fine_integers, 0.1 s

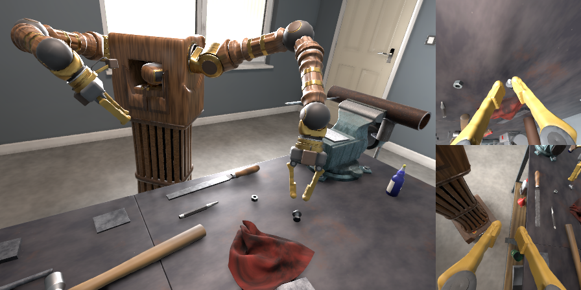R 434 97 196, -41 48 -78, 76 65 0, 28. L 421 612 51, 36 0 -93, 0 100 0, 15. Camera 1008 524 457, -87 -22 -45, -27 96 6
43430,9728,19587,-10520,-22681,-3719,2814,42143,61152,5139,26,27771,54,1498

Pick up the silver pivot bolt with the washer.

43445,9708,19582,-10522,-22679,-3708,2814,42217,61145,4571,102,27773,58,1498
